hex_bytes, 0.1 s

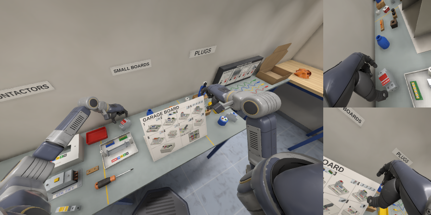R 218 379 392, -11 92 37, -28 -38 88, 40, tips 15 9 124, 15 84 125, 6 44 74, -10 41 66, -22 40 59. L -271 589 436, -5 100 -2, -68 -5 -73, 46, tips 15 -5 124, 15 -89 125, 6 -43 74, -10 -40 65, -22 -40 58. Base. Camera 726, 0 74 67, 100 0 0

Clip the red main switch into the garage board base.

8008008008008008009528008008008008008008008008008008008008008008007D67CC88C7EF8117BA839800800800800800800800800800800800800800800800800800800
